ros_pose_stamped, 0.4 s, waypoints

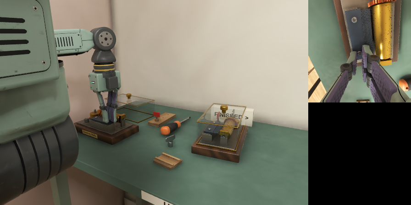R 620 194 896, 0 0 -100, 96 -29 0, 9. Base. Camera 80 -282 1143, 84 47 -28, 48 -88 -3
pose: {position: {x: 0.6197, y: 0.1938, z: 0.8964}, orientation: {x: -0.803, y: -0.596, z: 0.001, w: 0.000}}
gripper: {position: 0.0087}
base: {forward: 0.0000, left: 0.0000, turn_left: 0.000}

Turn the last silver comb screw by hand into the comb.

pose: {position: {x: 0.6158, y: 0.1976, z: 0.8963}, orientation: {x: -0.989, y: -0.149, z: 0.000, w: 0.002}}
gripper: {position: 0.0056}
